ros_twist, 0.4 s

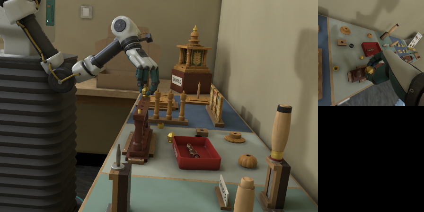R 499 -251 934, 1 0 -100, 75 -66 0, 22, tips 15 27 124, 24 64 125, 7 65 126, -10 42 56, -22 42 51. Base. Camera 568 -1233 1117, -2 97 -23, 100 4 7

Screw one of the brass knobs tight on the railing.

twist: {linear: {x: 0.001, y: 0.000, z: 0.000}, angular: {x: 0.02, y: 0.00, z: 0.84}}
gripper: {position: 0.030}
thumb: {thumb_x: -0.001, thumb_y: -0.011, thumb_z: 0.000}
index: {index_x: 0.000, index_y: 0.010, index_z: 0.001}
middle: {middle_x: 0.000, middle_y: 0.009, middle_z: 0.001}
ring: {ring_x: 0.001, ring_y: -0.003, ring_z: 0.004}
little: {little_x: 0.000, little_y: 0.000, little_z: 0.000}
cmd_vel: {linear: {x: 0.000, y: 0.000}, angular: {z: 0.000}}
